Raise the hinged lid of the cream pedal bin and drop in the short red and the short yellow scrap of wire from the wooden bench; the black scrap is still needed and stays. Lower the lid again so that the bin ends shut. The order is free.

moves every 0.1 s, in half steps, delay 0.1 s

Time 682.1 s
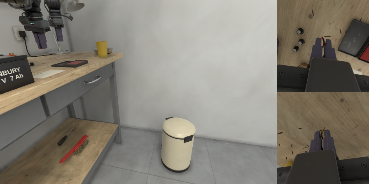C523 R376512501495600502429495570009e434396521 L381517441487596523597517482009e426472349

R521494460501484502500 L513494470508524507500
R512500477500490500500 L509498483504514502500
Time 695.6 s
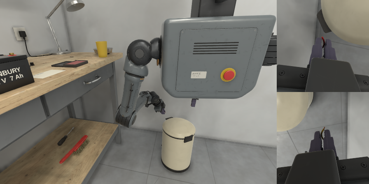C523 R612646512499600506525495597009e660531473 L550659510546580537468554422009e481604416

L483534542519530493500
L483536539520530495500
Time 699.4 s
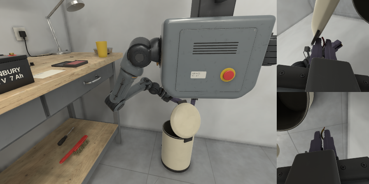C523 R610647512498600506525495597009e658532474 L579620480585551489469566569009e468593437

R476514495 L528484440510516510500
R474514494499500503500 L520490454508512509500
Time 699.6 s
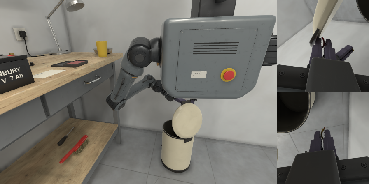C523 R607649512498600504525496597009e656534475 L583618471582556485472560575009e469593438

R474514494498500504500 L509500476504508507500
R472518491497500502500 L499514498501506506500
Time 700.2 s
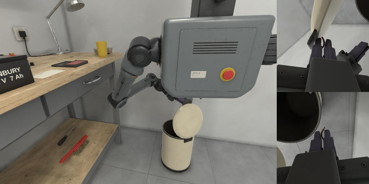C523 R595658508495600500524501597009e647542476 L580627475578561482473558577009e471594439

R472562443492500507500 L487610501501498506500e506510483
R476562454494498506500 L488606507500498507500e511510487
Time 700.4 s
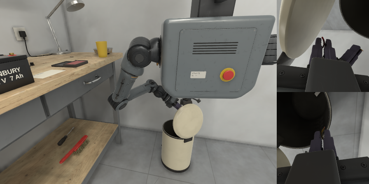C523 R591665500493600497524505597009e645548474 L579640473576562482471557577009e472595437

R484556468496498505500 L489592509500498507500e516510491
R490548474496500505500e497546483 L493574504501498506500
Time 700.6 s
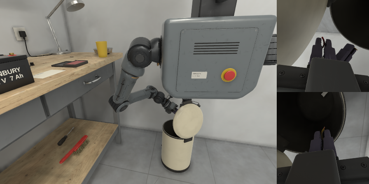C523 R589673495490599494523508597009e643552473 L578654474574565483469556577009e474596436

R496530481e503534485 L499544498
hold
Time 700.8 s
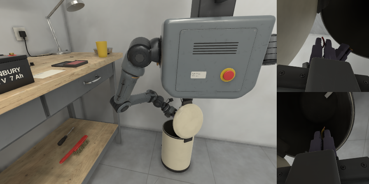C523 R588677493489599493523509597009e643557471 L577659474574566483468555577009e475597436

R503500501
hold
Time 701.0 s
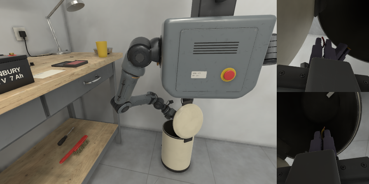C523 R588677492489599493523509597009e644557471 L578659474573566483468555577009e475597436

hold
hold
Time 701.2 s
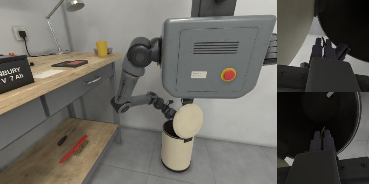C523 R588677493489599493523509597009e644557471 L577659474573566484468555577009e475597436

R501500497499500498536 L501500497500500500536
hold
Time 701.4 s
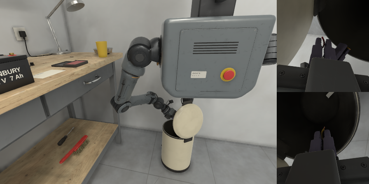C523 R588677493489599493523509597009e643557471 L577659474573566484468555577009e475597436

R498500501
hold
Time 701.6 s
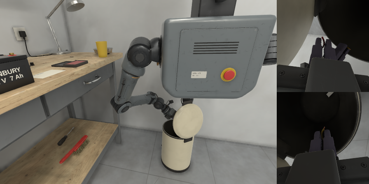C523 R588677493490599493523509597009e643557471 L578659474573566484468555577009e475597436

hold
hold
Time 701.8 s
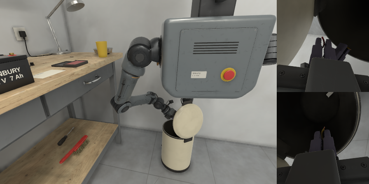C523 R588677493490599493523509597012e643557471 L577659474573566484468555577009e475597436

hold
hold
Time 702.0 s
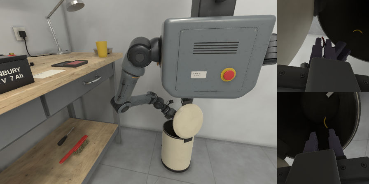C523 R588677493490599493523509597041e643557471 L578659474573566484468555577009e475597436

hold
hold
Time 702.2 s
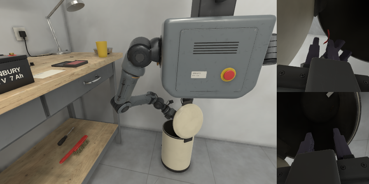C523 R588677493490599493523509597045e643557471 L578659474573566484468555577033e475597436

hold
hold
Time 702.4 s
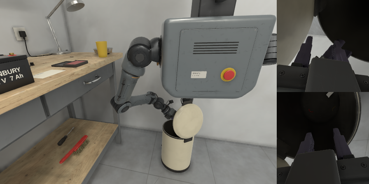C523 R588677493490599493523509597045e643557471 L577659474573566484468555577045e475597436

hold
hold
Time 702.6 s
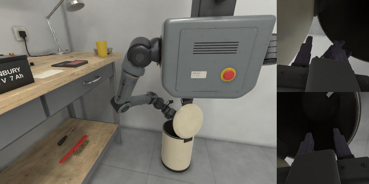C523 R588677493490599493523509597045e643557471 L578659474573566484468555577045e475597436

R516488507 L501466502501502495500
R531478514 L503430505502502487500
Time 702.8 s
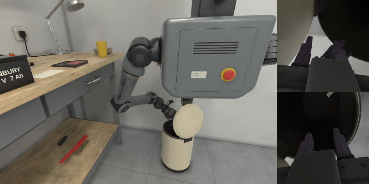C523 R589676493490599493523509597045e644556471 L578658474574566483468555577045e474596436

R546476524 L507406512502502483500
R554480526 L509396516502502480500
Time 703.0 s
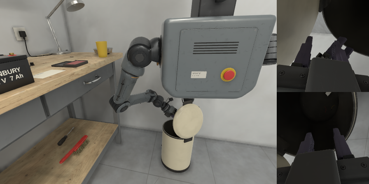C523 R593674495490599493523509597045e648553471 L578649475577561484472556578045e471595436

R560486528 L509392520502502480500
R560492528 L508392523502502480500e492492514
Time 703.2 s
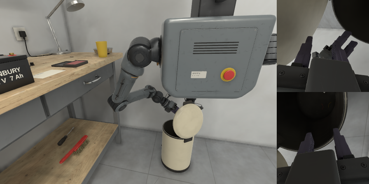C523 R599672498490599493523509597045e652552471 L579637477581556484476557579045e469593437

R560496528 L502392524502502483500e495492515
R562498527 L500398516501502486500
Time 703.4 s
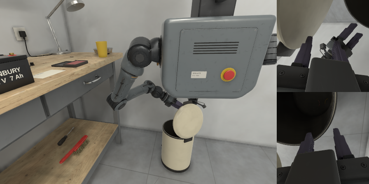C523 R607671502490599493523509597045e655550470 L579622480586549484482558579045e469593439

R564502530 L506414494501502490500
R564504530 L512436468
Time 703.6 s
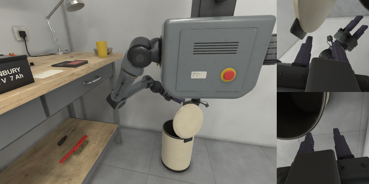C523 R613671504490599493523509597045e657550470 L580614481587546484484558580045e468591440

R558506524e511494496 L520468447
R549506518e508494498 L523500440
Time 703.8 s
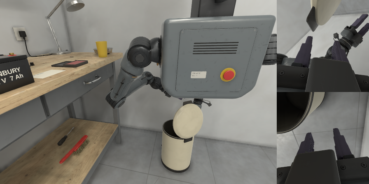C523 R619671508490599493523509597045e659549469 L581608476587546483485558580045e467592439

R536502514 L521526449
R522502510 L512540465499500498500
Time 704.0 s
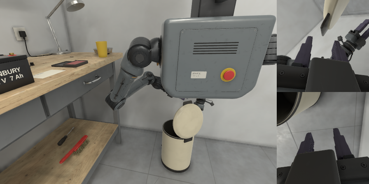C523 R625672509490599493523509597045e659549469 L584610470587546483485558580045e468594435

R509500508 L501538495498496497500
R502500503 L489530520495492496500
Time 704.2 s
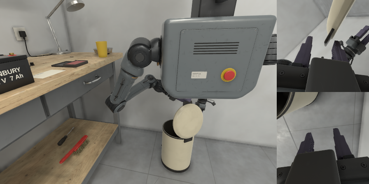C523 R627672510490599493523509597045e659549469 L585614467588545483485559579045e468595432

L477522548492486493500
L471518570488482491500
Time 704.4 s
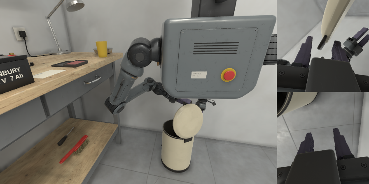C523 R627672510490599493523509597045e659549469 L583617470589543486483561577045e467595431

L466526584483478491500
L462536591481476490500e508504502
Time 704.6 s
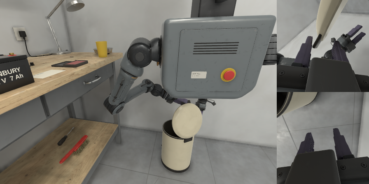C523 R627672510490599493523509597045e659549469 L579620481592538492479567571045e466595431

R501500502 L464548590482474492500
L467560583481474495500
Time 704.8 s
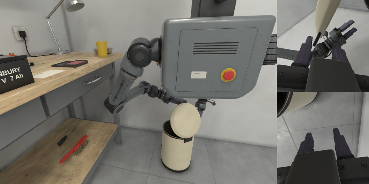C523 R626672510490599493523509597045e659549469 L576624489594535496476572565045e468595432

L469570578480476498500
L473578569479478500500
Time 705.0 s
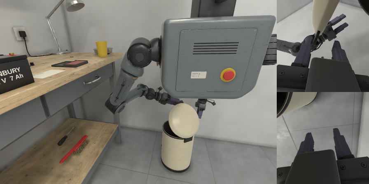C523 R627672511490599493523509597045e659549469 L572631498594533503471577557045e470596434

L476586562479478503500
L478592554478478506500
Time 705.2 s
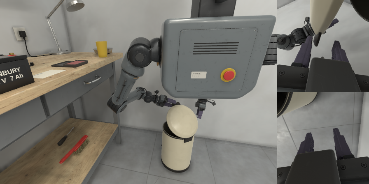C523 R627672511490599493523509597045e659549469 L569640505594534507467581548045e473596437

L484596544478480506500
L488598535479482507500
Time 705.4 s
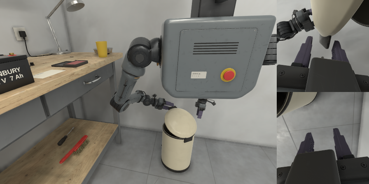C523 R627672511490599493523509597045e659549469 L567650511592536512462584538045e477596440

L491588521482484508500
L494574513485488506500
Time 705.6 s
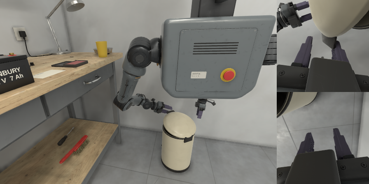C523 R627672511490599493523509597045e659549469 L565661514591539515458586529045e481596444

L496560505487492505500
L499548503490494506500
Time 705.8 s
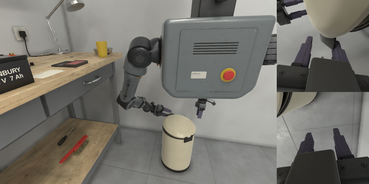C523 R627672511490599493523509597045e659549469 L565668515589542516455587522045e485595447

L501538502491494505500
L500530500493496504500
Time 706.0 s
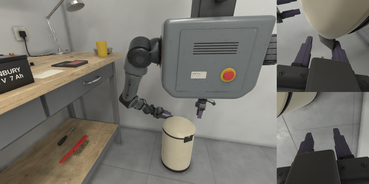C523 R627672511490599493523509597045e659549469 L565674516588545517453587517045e488595448

L502518499
hold
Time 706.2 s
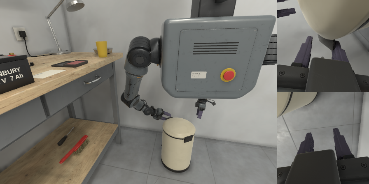C523 R627672511490599493523509597045e659549469 L565676516587546516452586516045e489594450

hold
L497500499
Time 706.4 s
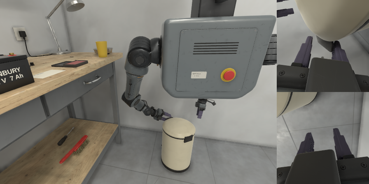C523 R627672511490599493523509597045e659549469 L565676516587546516452586516045e490594450

R499500498501500502540 L491498501500500500540
R500500500500500500540 L468488509500500500540
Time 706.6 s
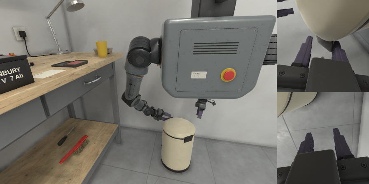C523 R627672510490599493523509597045e660549469 L565676516587546516452586516045e489594450

R500500500500500500540 L441474518500500500540e467492498
R497500502500500500540 L417458520500500500540
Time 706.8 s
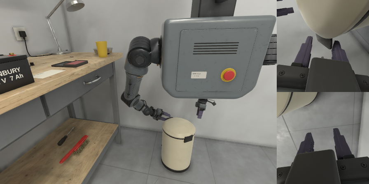C523 R627672510490599493523509597066e660549469 L559673517587546517452586516045e485594450

R497500502500500500528 L408448516500500500540
L417450513500500500538
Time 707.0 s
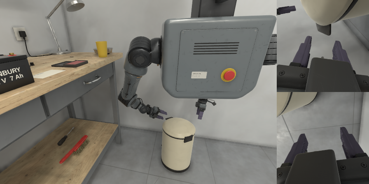C523 R627672511490599493523509597087e659549469 L551669519587546517452586516063e478592448

L436460509
L468478505
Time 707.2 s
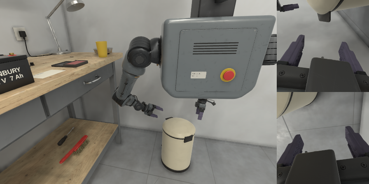C523 R626672511489599493523509597094e659549469 L542664520587546517451586516092e472591447

R504500500 L492492502
hold
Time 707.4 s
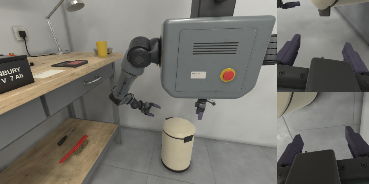C523 R626672511490599493523509597094e659549469 L539662521587546517452586515094e471590447

hold
hold
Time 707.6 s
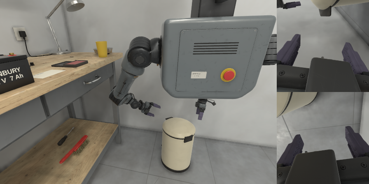C523 R627672510490599493523509597094e659549469 L540662521587546517452586516094e471590447

hold
hold
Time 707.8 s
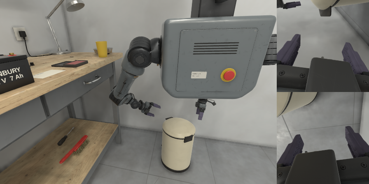C523 R627672510490599493523509597094e659549469 L539662521587546517452586516094e471590447

hold
R503500501
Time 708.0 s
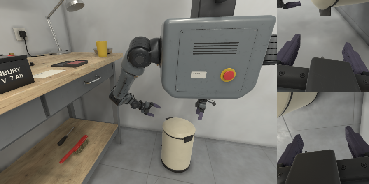C523 R627672510490599493523509597094e659549469 L539662521587546517452586516094e471590447

hold
hold
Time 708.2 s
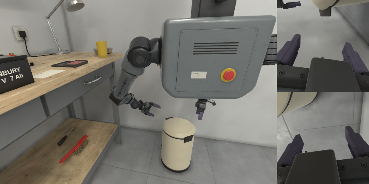C523 R627672511490599493523509597094e659549469 L540662521587546517452586516094e472590447

hold
hold
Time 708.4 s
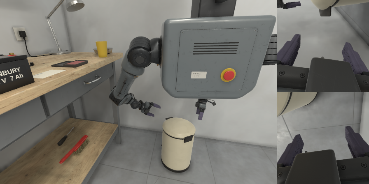C523 R627672511490599493523509597094e659549469 L540662521587546517452586516094e471590447

hold
hold
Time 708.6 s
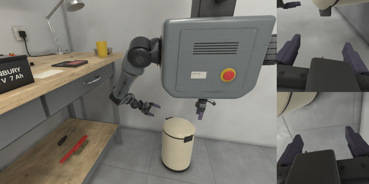C523 R627672511490599493523509597094e659549469 L540662521587546517452586516094e471590447

hold
hold
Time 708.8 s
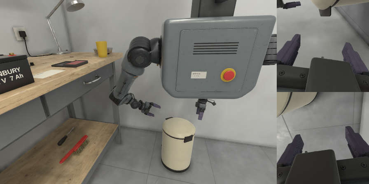C523 R627672511490599493523509597094e659549469 L540662521587546517452586516094e472590447

hold
hold
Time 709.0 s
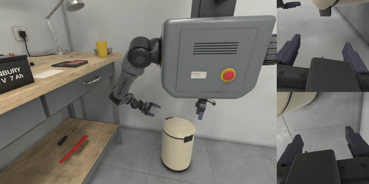C523 R627672511490599493523509597094e659549469 L540662521587546517452586516094e472590447

done
